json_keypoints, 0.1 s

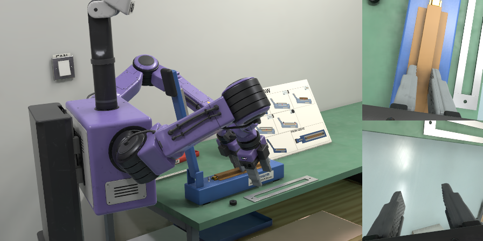R 497 -69 138, 38 16 -91, 78 48 41, 56. L 550 180 81, 39 10 -91, 24 -97 0, 20. Base. Camera -284 -1479 736, 34 91 -25, 93 -36 -5
{"right": {"points": [450.6, -88.5, 247.3, 467.1, -87.4, 122.4, 526.3, -51.2, 153.8]}, "left": {"points": [503.1, 167.9, 190.5, 555.2, 160.0, 80.8, 545.3, 199.2, 80.7]}, "base": [0.0, 0.0, 0.000]}

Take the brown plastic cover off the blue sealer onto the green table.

{"left": {"points": [503.2, 167.9, 196.3, 554.7, 162.4, 86.6, 546.1, 196.7, 86.6]}}
